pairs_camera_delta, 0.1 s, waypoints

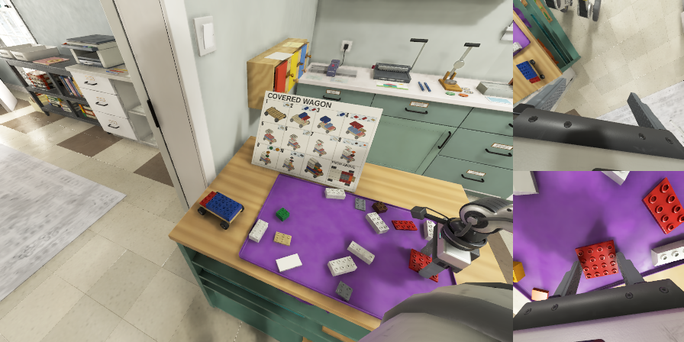R 452 241 532, 0 74 67, 57 -55 61, 61. L -395 40 158, 0 74 67, -91 27 -30, 110. Base. Head -24 42. Camera 558, 0 -74 -67

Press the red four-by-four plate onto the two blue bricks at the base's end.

R: position x=+0 y=+1 z=+0 rotation rx=-0.1 ry=+0.0 rz=+0.0 grip=+1 | L: position x=+0 y=-1 z=+0 | base forward=+1 left=+0 turn_left=+0.0 | head pan=+0.3 tilt=-0.3
